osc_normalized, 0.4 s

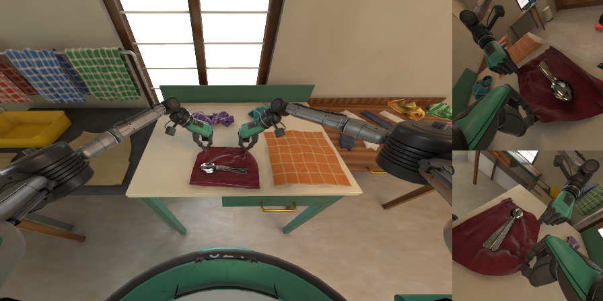R 526 -88 890, -2 -1 -100, 3 100 -1, 0, tips 16 40 122, 17 54 123, 7 45 63, -10 43 56, -22 42 51. L 530 93 892, -2 0 -100, -2 100 0, 0, tips 16 -40 122, 17 -54 123, 6 -45 63, -10 -43 56, -22 -42 51. Base. Head 0 48. Camera 96 0 1391, 64 0 -77, 0 -100 0

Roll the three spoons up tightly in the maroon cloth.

[-0.157, -0.016, 0.149, -0.021, -0.353, -0.002, 1.00, 0.000, 0.000, 0.000, 0.000, 0.000, 0.000, 0.000, 0.000, 0.000, 0.000, 0.000, 0.000, 0.000, 0.000, 0.000, -0.166, 0.023, 0.148, 0.007, -0.354, 0.001, 1.00, 0.000, 0.000, 0.000, 0.000, 0.000, 0.000, 0.000, 0.000, 0.000, 0.000, 0.000, 0.000, 0.000, 0.000, 0.000, 0.000, 0.000, 0.000, 0.000, 0.000]
